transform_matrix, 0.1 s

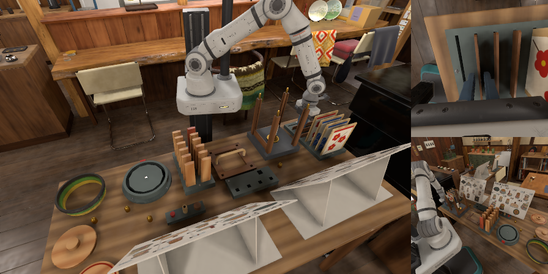R 266 503 37, 0 1 -100, 96 27 0, 16. Base. Camera 1044 -35 693, -74 4 -67, 7 100 -2
matrix: -0.273 0.962 -0.002 0.266 0.962 0.273 0.008 0.503 0.008 0.000 -1.000 0.037; gripper: 0.016
base: 0.000 0.000 0.000

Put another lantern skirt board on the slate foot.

matrix: -0.272 0.962 -0.002 0.266 0.962 0.272 0.007 0.503 0.008 0.000 -1.000 0.037; gripper: 0.000
